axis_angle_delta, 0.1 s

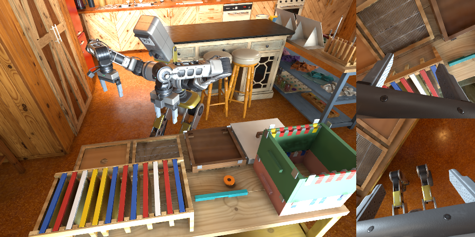R 388 -110 291, 0 0 -100, 0 -100 0, 110. L 445 281 303, 0 0 -100, 0 100 0, 74. Base. Camera 979 696 821, -66 -44 -62, -53 85 -4

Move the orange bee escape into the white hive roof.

right position: 0.0 0.0 0.0
left position: 0.7 4.5 -3.1; rotation: 0.90 -0.31 -0.29 0.1
